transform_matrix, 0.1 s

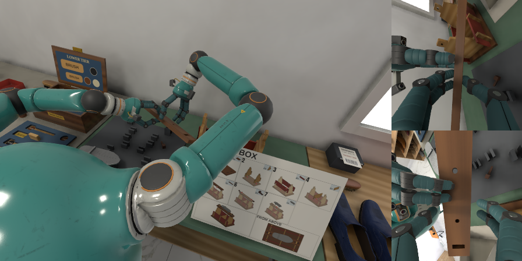R 454 -176 230, -43 35 -83, 64 -53 -55, 74, tips 0 -46 146, 12 45 147, -12 46 147. L 457 -131 224, 47 -75 -47, -39 30 -87, 9, tips 0 16 145, 12 -10 146, -12 -10 146. Base. Camera -151 -279 711, 75 0 -66, 9 -99 11
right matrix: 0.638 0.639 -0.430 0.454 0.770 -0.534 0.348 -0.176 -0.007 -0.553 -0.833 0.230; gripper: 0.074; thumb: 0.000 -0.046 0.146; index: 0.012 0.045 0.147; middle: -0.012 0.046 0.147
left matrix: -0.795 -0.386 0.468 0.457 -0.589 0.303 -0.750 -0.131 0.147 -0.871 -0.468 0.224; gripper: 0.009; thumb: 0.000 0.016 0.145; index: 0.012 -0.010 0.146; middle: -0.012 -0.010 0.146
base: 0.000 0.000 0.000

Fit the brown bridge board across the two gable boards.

right matrix: 0.637 0.639 -0.432 0.448 0.771 -0.533 0.348 -0.172 -0.007 -0.555 -0.832 0.219; gripper: 0.067; thumb: 0.000 -0.040 0.145; index: 0.012 0.040 0.146; middle: -0.012 0.041 0.146
left matrix: -0.795 -0.385 0.469 0.457 -0.588 0.302 -0.750 -0.130 0.148 -0.872 -0.467 0.225; gripper: 0.000; thumb: 0.000 -0.013 0.129; index: 0.012 0.013 0.134; middle: -0.012 0.013 0.134
